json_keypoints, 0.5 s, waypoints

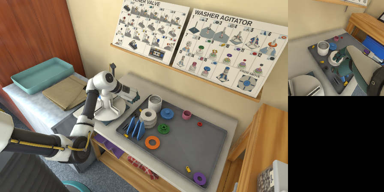R 489 -466 198, 35 0 -94, 1 -100 0, 22, tips 15 28 124, 24 66 126, 6 65 125, -10 40 66, -21 39 59. Base. Camera -150 -572 820, 73 4 -68, 8 -100 3
{"arm": {"points": [448.0, -466.4, 310.8, 489.3, -445.0, 198.1, 489.6, -487.2, 198.2], "thumb": [14.8, 28.1, 124.4], "index": [23.6, 65.5, 125.5], "middle": [6.1, 65.2, 125.1], "ring": [-9.6, 40.0, 65.8], "little": [-21.1, 38.6, 59.4]}, "base": [0.0, 0.0, 0.000]}

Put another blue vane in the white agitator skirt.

{"arm": {"points": [273.4, -479.6, 187.1, 350.1, -496.6, 93.9, 329.8, -534.0, 93.8], "thumb": [15.0, 28.1, 124.4], "middle": [6.1, 65.8, 125.1], "ring": [-9.7, 39.9, 65.8], "little": [-20.6, 38.7, 58.7]}}
